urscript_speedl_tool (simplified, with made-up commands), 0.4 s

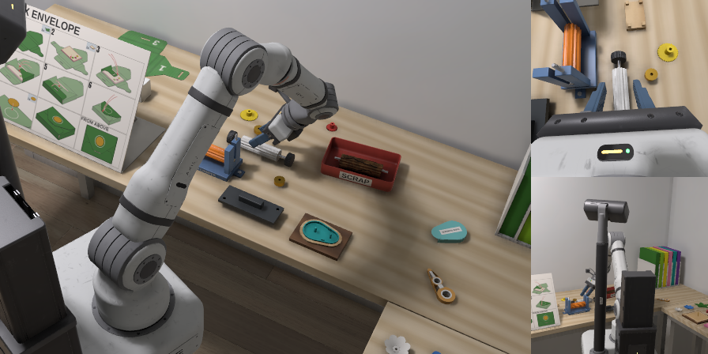R 54 1148 1296, -57 77 29, 45 0 89, 46. Base. Camera 1205, 4 70 71, 100 -6 0

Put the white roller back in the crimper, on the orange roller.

speedl(in_tool([-0.050, 0.001, 0.058, -0.01, 0.00, 0.01]), a=5)
rq_move(148)
set_base([0.000, 0.000, 0.000])
